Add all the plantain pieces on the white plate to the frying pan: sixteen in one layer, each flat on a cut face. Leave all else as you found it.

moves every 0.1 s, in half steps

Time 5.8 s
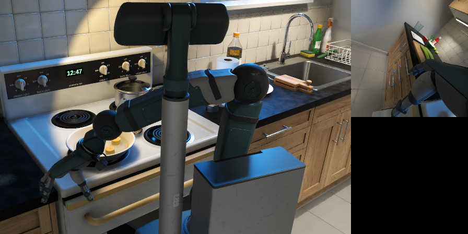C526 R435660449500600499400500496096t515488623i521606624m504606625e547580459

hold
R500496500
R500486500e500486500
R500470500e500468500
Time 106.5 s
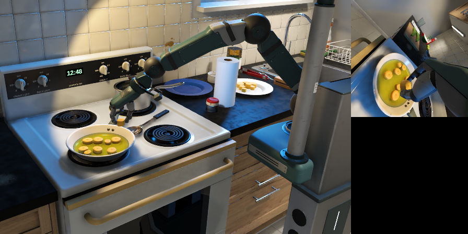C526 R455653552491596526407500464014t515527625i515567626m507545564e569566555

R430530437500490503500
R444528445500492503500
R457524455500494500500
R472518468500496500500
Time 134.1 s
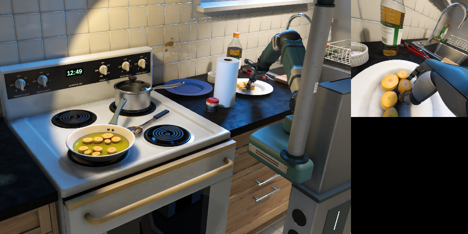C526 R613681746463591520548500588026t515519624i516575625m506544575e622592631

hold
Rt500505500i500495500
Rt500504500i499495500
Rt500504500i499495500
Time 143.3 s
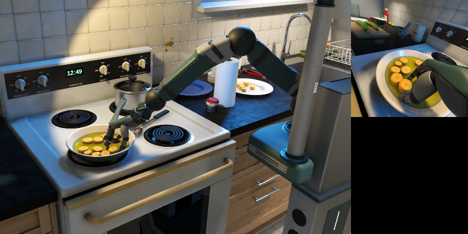C526 R451676545480591463412500547022t515521624i515573625m506543573e558576554

Rt500499500
hold
hold
R501488501
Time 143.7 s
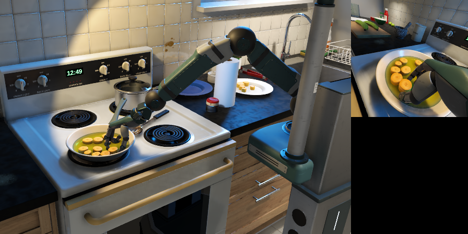C526 R451676545480591463412500547023t515520624i515573625m506543574e558576554

R501472501
R504450504
R510434512500502500500t500494500i500506500
R524424533500506500500
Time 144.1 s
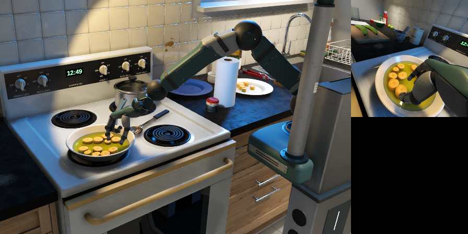C526 R453665547480591463412500548027t515518624i515576625m506543574e562571555

R537424554500508500500i500505500
R551434572500512500500
R558448581501514499500t500499500
R561460587501514499500
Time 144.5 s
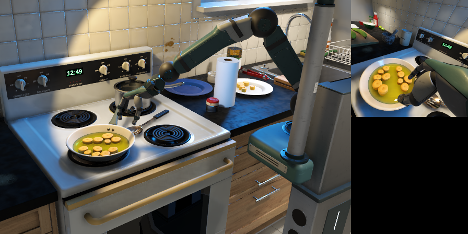C526 R463652562476591466417499556032t515514624i515579625m506543574e575561559

R561466590501514499500
R564470593503514497500
R563472594506514497500
R563472594506512497500
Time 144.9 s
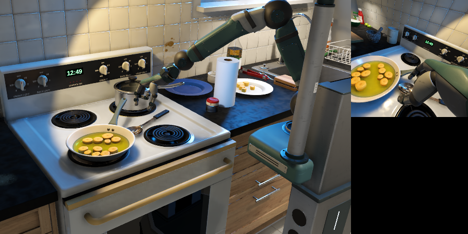C526 R476646581474592471424499564032t515514624i515579625m506543574e587554563

R563470594507512496500
R563470594507512496500
R563470594507512496500
R563470594508512494500
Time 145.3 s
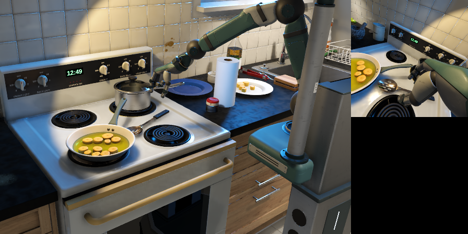C526 R489639600474594478430497571032t515514624i515579625m506543574e597550565

R564472595508512494500
R564472595508512494500
R563472594508510491500
R564472595508510491500
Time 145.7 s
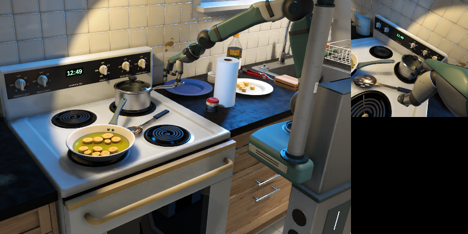C526 R503634619477596485436497576032t515514624i515579625m506543574e604548566

R564472595508510491500
R566472594508510491500
R566474594508510491500
R567474595508510491500
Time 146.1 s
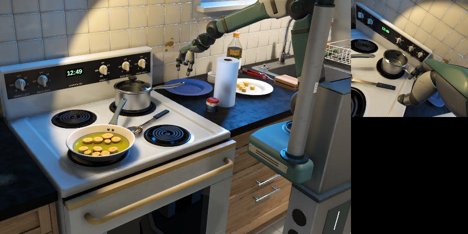C526 R516628638482598492441496581032t515514624i515579625m506543574e608548568

R567476595508510491500
R566476597507508490500
R566476597507508490500
R566474597507508490500
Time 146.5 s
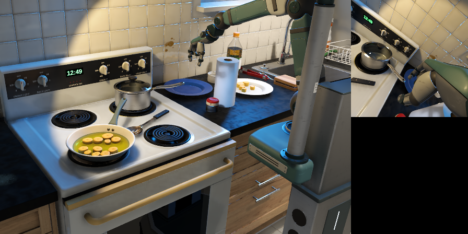C526 R529623658489599498446496584032t515514624i515579625m506543574e609548571

R567474595507508490500
R566474594504508490500
R566474594504508490500
R564474595504506490500
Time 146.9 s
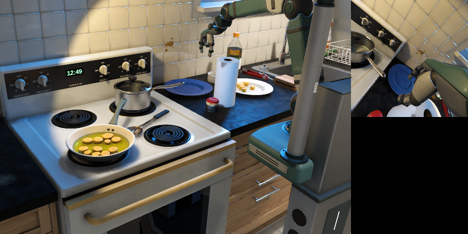C526 R543617678496600501451497587032t515514624i515579625m506543574e608550579

R566474594504506490500
R566476594504506490500
R566478594504506490500
R566486594503506491500
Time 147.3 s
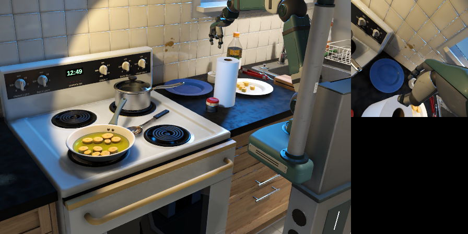C526 R556612697503600503455499589032t515514624i515579625m506543574e607554590

R566494594503506491500
R568504594504506493500
R571516591503508494500
R571530585503508494500
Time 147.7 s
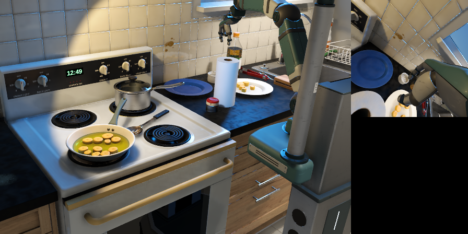C526 R570614716508600503459500591032t515514624i515579625m506543574e607562604

R568544583501508496500
R565558574501508496500
R563570567501508496500
R563576561501508499500
